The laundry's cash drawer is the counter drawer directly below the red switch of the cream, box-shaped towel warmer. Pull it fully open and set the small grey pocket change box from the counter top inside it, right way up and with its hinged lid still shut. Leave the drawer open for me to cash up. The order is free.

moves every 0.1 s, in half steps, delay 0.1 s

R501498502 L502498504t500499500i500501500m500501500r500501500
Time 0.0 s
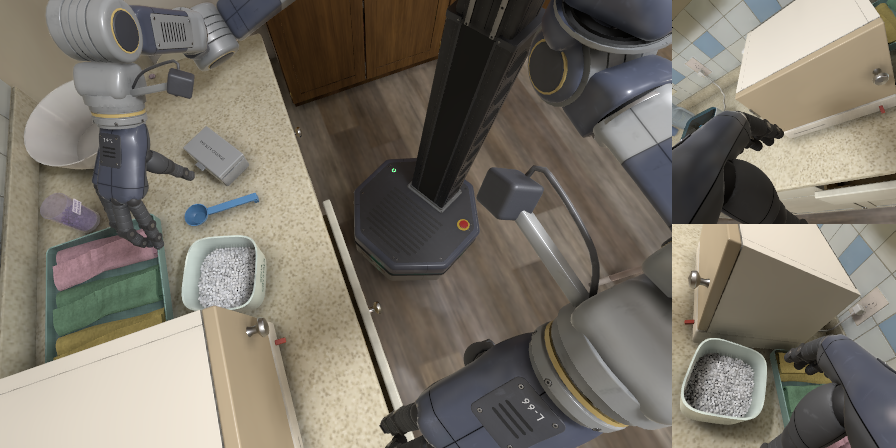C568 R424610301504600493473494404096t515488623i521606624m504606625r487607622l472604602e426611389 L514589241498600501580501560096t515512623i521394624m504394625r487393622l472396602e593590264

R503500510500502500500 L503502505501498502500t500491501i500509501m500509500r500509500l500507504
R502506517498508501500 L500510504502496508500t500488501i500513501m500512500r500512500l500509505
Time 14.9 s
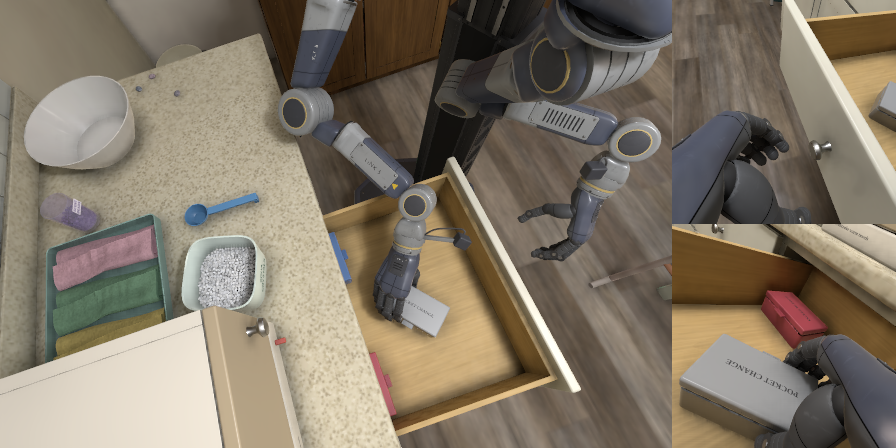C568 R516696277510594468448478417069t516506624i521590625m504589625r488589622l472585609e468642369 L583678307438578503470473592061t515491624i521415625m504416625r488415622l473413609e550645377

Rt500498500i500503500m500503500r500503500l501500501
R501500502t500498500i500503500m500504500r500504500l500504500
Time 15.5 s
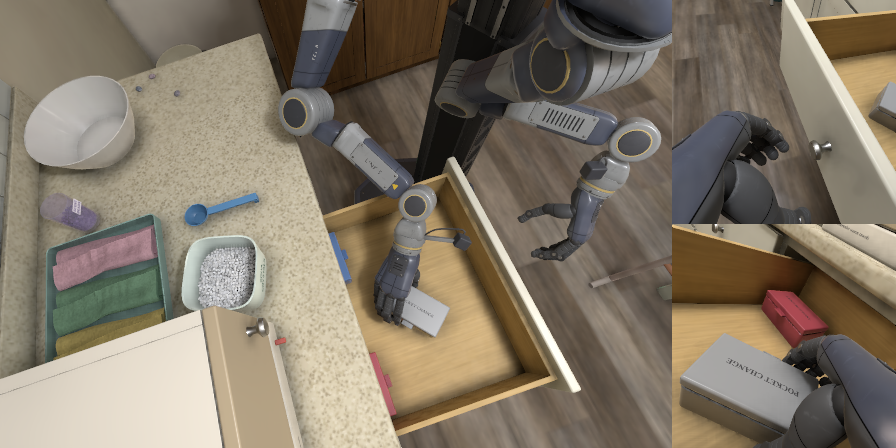C568 R517696277510594468449478417091t516494624i522601625m504600625r488599622l472595607e468642368 L583678307438578503470473592061t515491624i521415625m504416625r488415622l473413609e550645377

R501474502
R501466502l500504498e490490494
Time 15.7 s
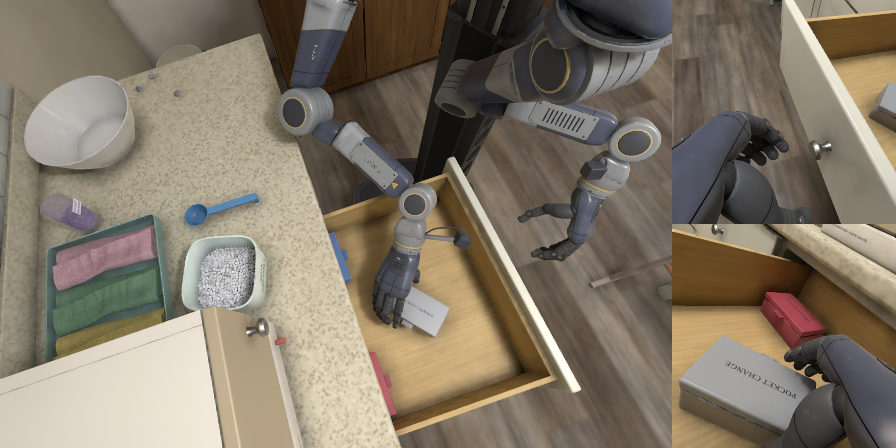C568 R516695277510594468449478417096t515487623i522606624m504606625r488605622l472601604e468642369 L583678307438578503470473592061t515491624i521415625m504416625r488415622l473413609e550645377

R501462502t500501500
R499468503
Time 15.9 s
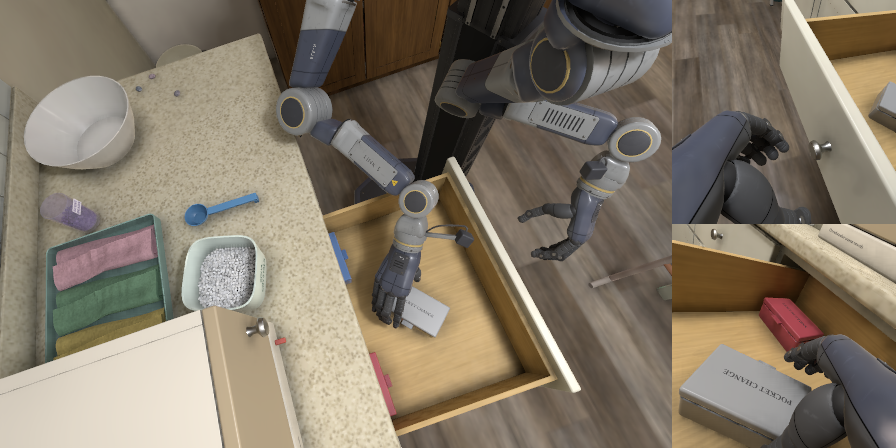C568 R517691277510594468449478417096t515487623i522606624m504606625r488607622l472604602e467641368 L583678307438578503470473592061t515491624i521415625m504416625r488415622l473413609e550645377

R501476502
R501470502
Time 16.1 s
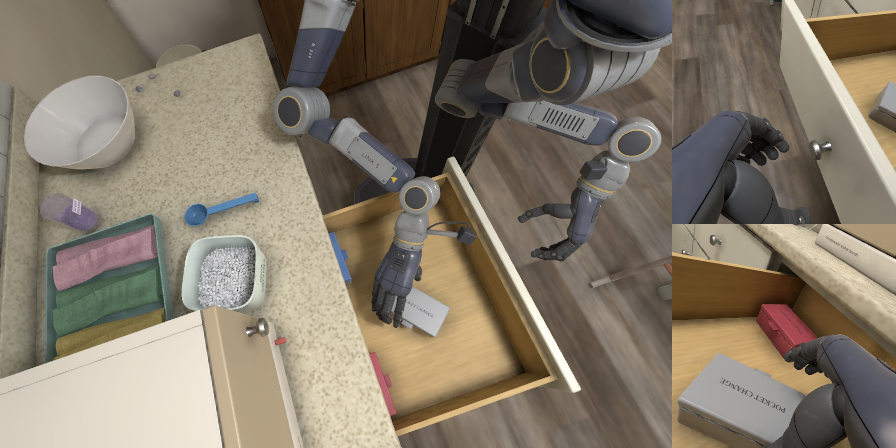C568 R516688277510594468448478417096t515488623i522606624m504606625r488607622l472605602e466641368 L583678307438578503470473592061t515491624i521415625m504416625r488415622l473413609e550645377

R501454502
R500434504e486484487
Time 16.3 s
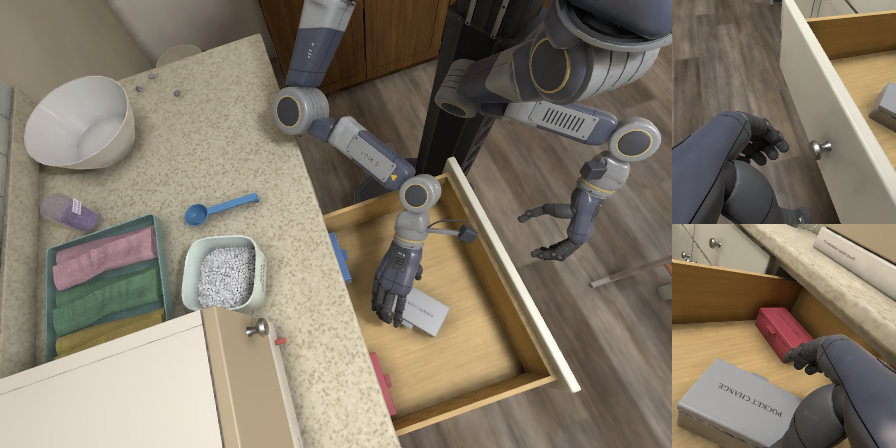C568 R516685277510594468449478417096t515488623i522606624m504606625r488607622l472605602e465640367 L583678307438578503470473592061t515491624i521415625m504416625r488415622l473413609e550645377

R499420507e484478484
R497410515e483478486
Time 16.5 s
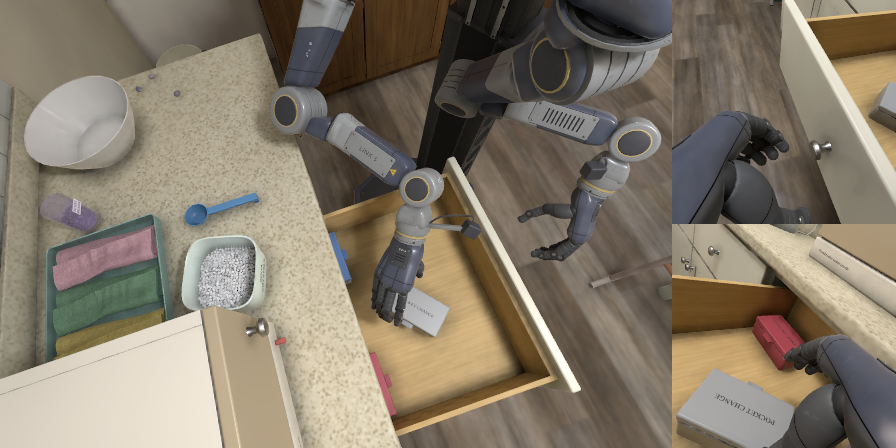C568 R516678277510594468448478417096t515488623i522606624m504606625r488607622l472605602e464639366 L583678307438578503470473592061t515491624i521415625m504416625r488415622l473413609e550645377

R496408522e484478488
R496420527e485482490
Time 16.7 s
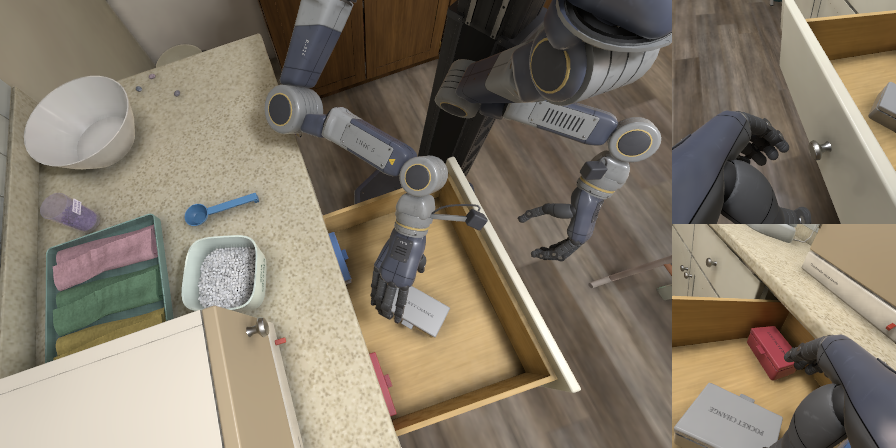C568 R516668278510594468448478417096t515488623i522606624m504606625r488607622l472605602e462636364 L583678307438578503470473592061t515491624i521415625m504416625r488415622l473413609e550645377

R498436526e489486492
R498454522
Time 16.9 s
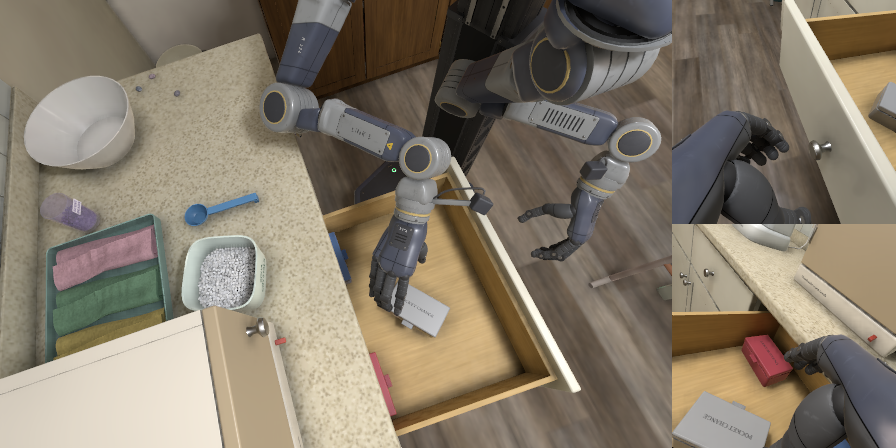C568 R516659281510594468449478417096t515488623i522606624m504606625r488607622l472605602e461634363 L583678307438578503470473592061t515491624i521415625m504416625r488415622l473413609e550645377

R498472517
R499486510
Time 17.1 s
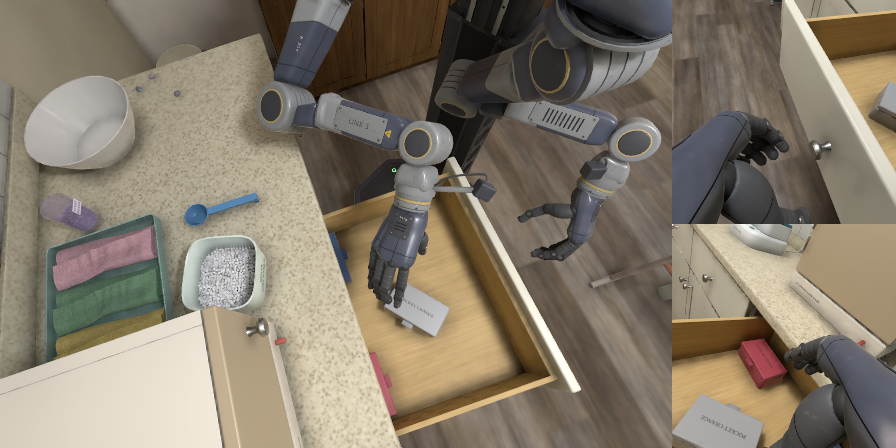C568 R515654283510594468448478417096t515488623i522606624m504606625r488607622l472605602e460633363 L583678307438578503470473592061t515491624i521415625m504416625r488415622l473413609e550645377

hold
hold
